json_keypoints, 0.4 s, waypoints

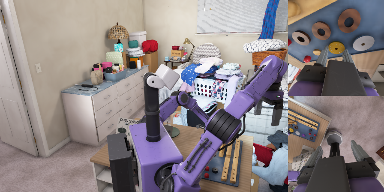R 497 -132 1339, 0 0 -100, 0 -100 0, 94. L 530 461 828, -10 23 -97, -92 -40 0, 48. Base. Camera -139 -860 1770, 17 92 -34, 98 -20 -6
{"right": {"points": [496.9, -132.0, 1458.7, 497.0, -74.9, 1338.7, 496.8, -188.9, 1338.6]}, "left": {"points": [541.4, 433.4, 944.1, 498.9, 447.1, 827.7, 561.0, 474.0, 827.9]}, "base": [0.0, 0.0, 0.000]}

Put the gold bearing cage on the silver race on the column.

{"right": {"points": [497.0, -132.0, 1458.6, 497.1, -75.0, 1338.6, 497.0, -189.0, 1338.6]}, "left": {"points": [469.3, 557.6, 999.7, 431.3, 573.3, 883.3, 484.6, 596.4, 883.5]}}
